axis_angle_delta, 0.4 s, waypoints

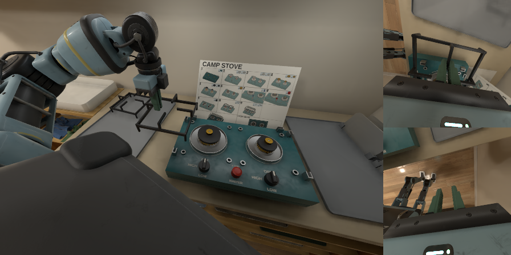R 367 -328 220, -1 1 -100, 39 -92 -1, 23. L 394 351 202, 0 1 -100, 94 35 0, 6. Base. Head 35 46. Camera 163 46 471, 57 40 -72, 57 -82 0

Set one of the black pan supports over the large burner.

right position: -0.1 -0.1 0.0; rotation: 0.82 -0.56 -0.11 0.1
left position: 5.4 -12.8 1.4; rotation: -0.23 -0.11 0.97 1.9; gripper: 0.0
head: -0.1 0.0
